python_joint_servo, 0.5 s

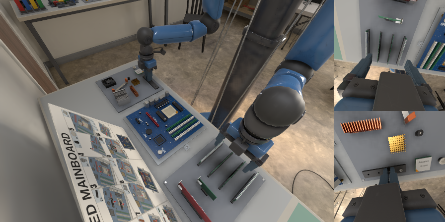R joints 17 -14 108 0 -94 -17, 337 -293 23, 0 0 -100, 1 -100 0, 8. L joints 8 -3 116 0 -113 -8, 399 262 126, 0 0 -100, 0 -100 0, 94. Torso joints 786. Base. Camera 675 271 556, -40 -47 -78, -78 62 3
right.servo_j([0.292, -0.244, 1.878, 0.001, -1.634, -0.299])
right.gripper.move(0.008)
left.servo_j([0.143, -0.060, 2.030, 0.000, -1.971, -0.143])
left.gripper.move(0.094)
torso.move(0.786)
base.move(0.000, 0.000, 0.000)

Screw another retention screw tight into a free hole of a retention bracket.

right.servo_j([0.227, -0.233, 2.027, 0.000, -1.793, -0.286])
right.gripper.move(0.000)
left.servo_j([0.143, -0.059, 2.029, 0.000, -1.971, -0.143])
